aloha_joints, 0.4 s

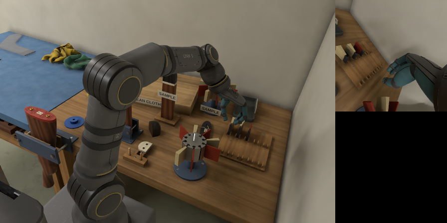R joints 23 7 8 98 -40 64 79, 450 -206 165, -1 -2 -100, 18 -98 2, 19, tips 13 24 104, 17 55 105, 4 55 105. Torso joints 441. Base. Camera -220 -282 636, 75 32 -58, 44 -90 6
[0.397, 0.123, 0.135, 1.707, -0.696, 1.110, 1.374, 0.23, 0.013, 0.024, 0.104, 0.017, 0.055, 0.105, 0.004, 0.055, 0.105, 0.441, 0.000, 0.000, 0.000]

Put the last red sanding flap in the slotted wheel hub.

[0.381, 0.504, 0.080, 1.329, -0.711, 0.947, 1.622, 0.24, 0.013, 0.023, 0.104, 0.017, 0.055, 0.105, 0.004, 0.055, 0.105, 0.441, 0.000, 0.000, 0.000]
